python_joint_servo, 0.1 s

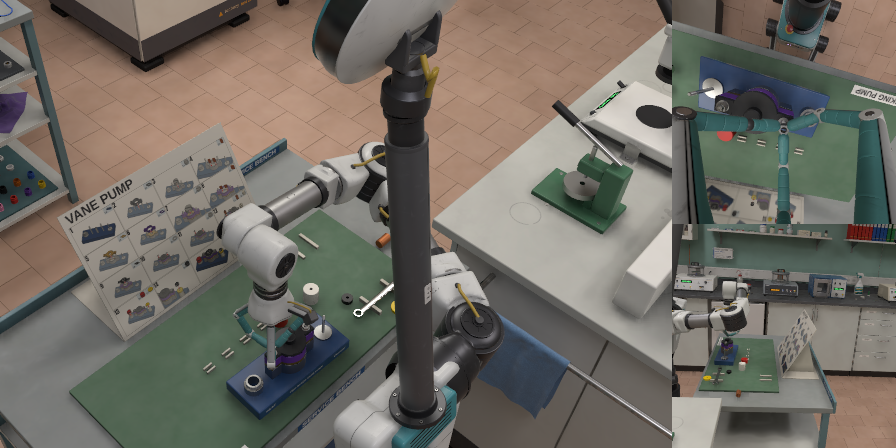R joints 112 27 -78 118 -73 100 -161, 370 -4 100, 0 0 -100, 25 97 0, 11, tips 0 -12 167, 10 6 167, -10 5 167. Torso joints 210. Camera -281 596 1375, 45 -53 -72, -73 -68 5
arm.servo_j([1.952, 0.463, -1.364, 2.059, -1.276, 1.749, -2.818])
arm.gripper.move(0.011)
arm.move_thumb(0.000, -0.012, 0.167)
arm.move_index(0.010, 0.006, 0.167)
arm.move_middle(-0.010, 0.005, 0.167)
torso.move(0.210)

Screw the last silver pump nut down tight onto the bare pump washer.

arm.servo_j([1.948, 0.465, -1.366, 2.065, -1.280, 1.746, -2.815])
arm.gripper.move(0.009)
arm.move_thumb(0.000, -0.012, 0.166)
arm.move_index(0.009, 0.005, 0.167)
arm.move_middle(-0.009, 0.005, 0.167)
